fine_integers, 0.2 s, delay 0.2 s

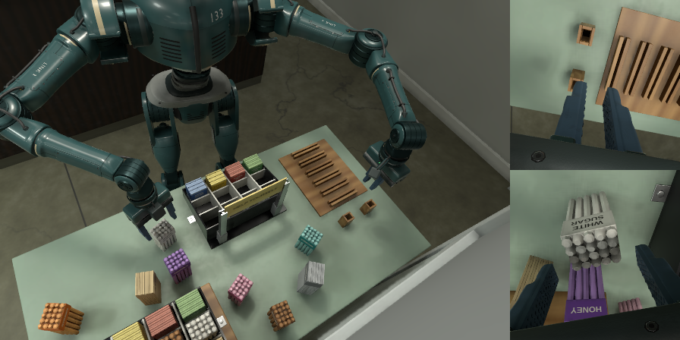R 484 -193 129, 21 12 -97, -50 86 0, 76. L 559 400 221, 0 0 -100, -98 -21 0, 18. Base. Camera 865 -137 957, -49 26 -83, 32 94 10
48421,-19270,12911,-7595,28038,931,7592,55864,39968,22147,-24454,19719,-17,1789,0,0,0

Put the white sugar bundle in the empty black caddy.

48427,-19312,9795,-7583,28027,914,7592,55876,39965,22140,-24472,19728,-14,1789,-5,-4,0
